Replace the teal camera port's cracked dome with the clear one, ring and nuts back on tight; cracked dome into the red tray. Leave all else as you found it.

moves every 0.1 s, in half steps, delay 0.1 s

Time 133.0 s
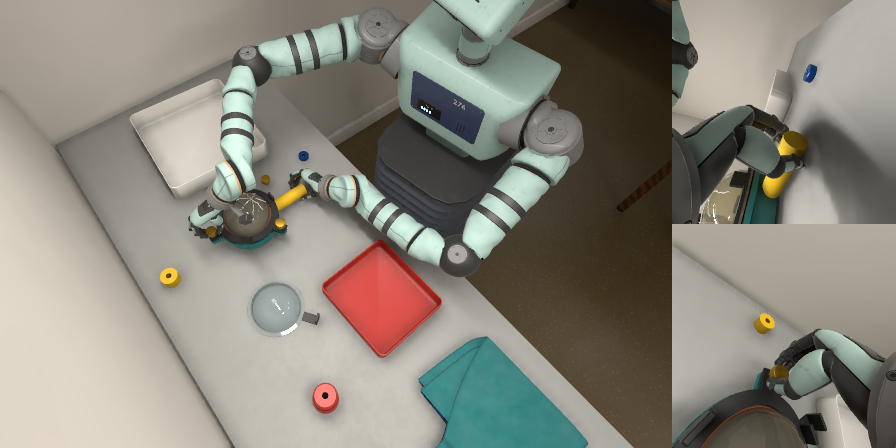C561 R428724368500600500407500463018t514524604i518553605m503555605e454670449 L477740408447585498558534426025t515481604i520444605m506443605e569703344

R502496503497388499500
R502496503499388498500
R501496502499390498500
R498494501497390499500
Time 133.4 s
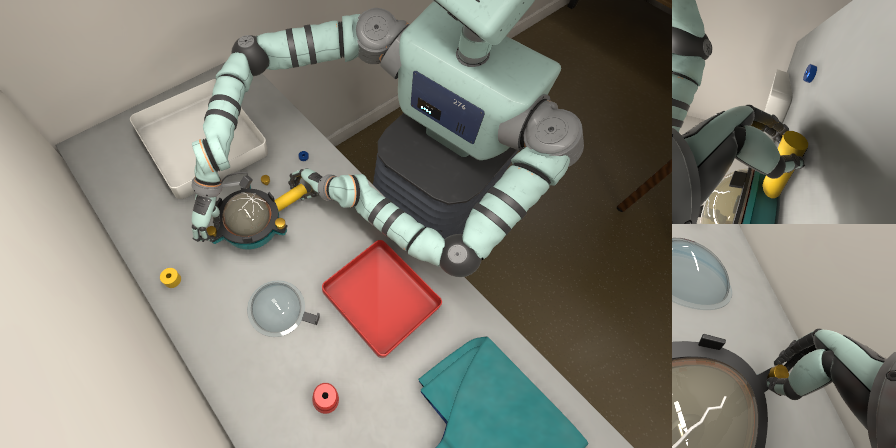C561 R428724369500600501467501406018t514524604i519553605m503555605e452673462 L477740408447585498558534426025t515481604i520444605m506443605e569703344

R498494501497390499500
R500496500497396499500t498515495m501496498
R504496499497434499500
R504494499499476498500t495516495
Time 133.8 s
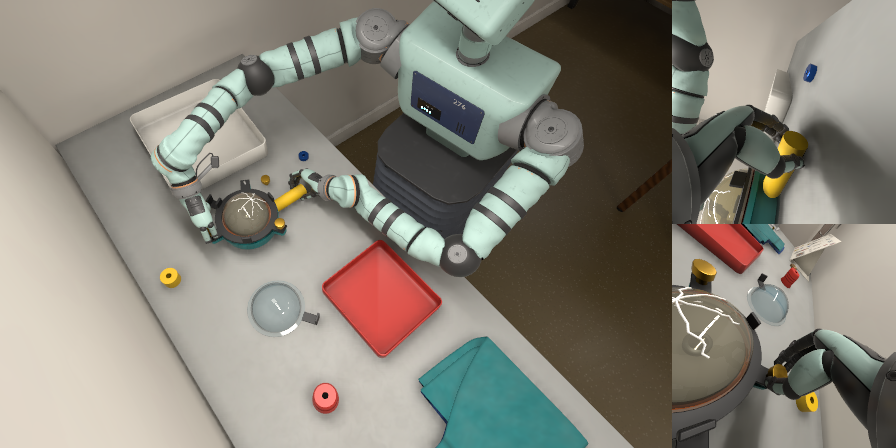C561 R428724369500600500542500409018t516523604i519553605m503554605e455679452 L477740408447585498557534426025t515481604i520444605m506443605e569703344

hold
R504496499500500500500
hold
hold
